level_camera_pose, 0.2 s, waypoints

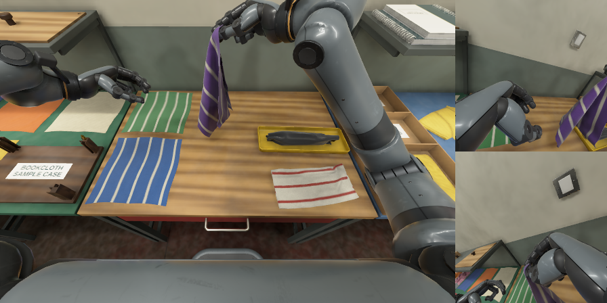R -18 162 432, -91 42 0, -1 -1 100, 0, tips 17 42 122, 24 54 124, 6 52 123, -14 42 56. L -241 301 413, 82 58 1, 0 1 -100, 35, tips 17 -21 123, 26 -73 125, 6 -73 124, -13 -40 66. Base. Head 0 55. Camera 1306, 0 82 57, 100 0 0
R495541358409542500499499600000t500500500i500500500m500500500r500500500 L440575353582558501500501400035t500500500i500500500m500500500r500500500 B500500500 E500500

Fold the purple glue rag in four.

Rt502514494i499491497m500495497
